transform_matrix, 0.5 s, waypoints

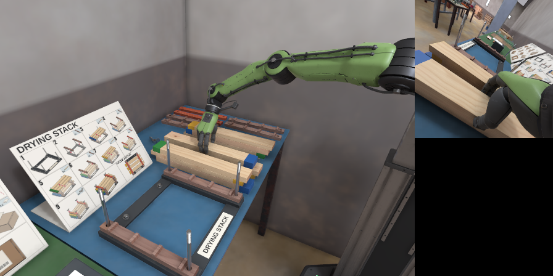R 146 -704 68, 0 1 -100, 97 23 0, 52, tips 15 12 125, 24 79 125, 7 79 125, -10 40 59. Base. Camera 820 -141 609, -66 -56 -50, -66 75 3
matrix: -0.226 0.974 0.002 0.146 0.974 0.226 0.011 -0.704 0.010 0.005 -1.000 0.068; gripper: 0.052; thumb: 0.015 0.012 0.125; index: 0.024 0.079 0.125; middle: 0.007 0.079 0.125; ring: -0.010 0.040 0.059
base: 0.000 0.000 0.000

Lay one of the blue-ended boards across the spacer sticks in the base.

matrix: -0.229 0.974 0.004 0.146 0.973 0.229 0.011 -0.703 0.009 0.006 -1.000 0.114; gripper: 0.037; thumb: 0.017 0.041 0.119; index: 0.023 0.064 0.123; middle: 0.006 0.064 0.122; ring: -0.010 0.041 0.057
